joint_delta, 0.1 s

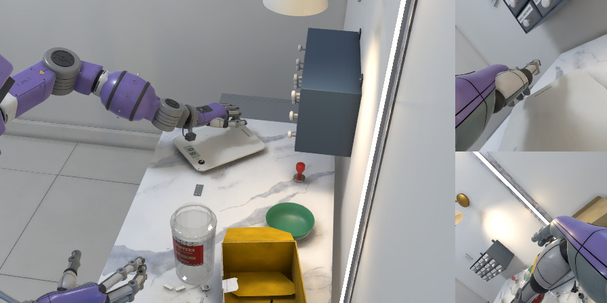R joints 57 25 4 132 67 -61 70, 509 -86 254, 12 99 -11, 99 -11 11, 96, tips 15 -12 123, 21 106 124, 4 106 125, -13 107 122. L joints 130 77 -117 80 19 -43 97, 596 631 22, 31 32 -89, -62 -64 -45, 0, tips 64 -95 79, 23 -80 105, 4 -84 111, -13 -78 106. Torso joints 252. Camera 806 -717 1000, -12 79 -61, 99 16 1

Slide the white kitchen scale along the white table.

R500500500500501500500500 L474434508372529605472500t500500500i500500500m500500500
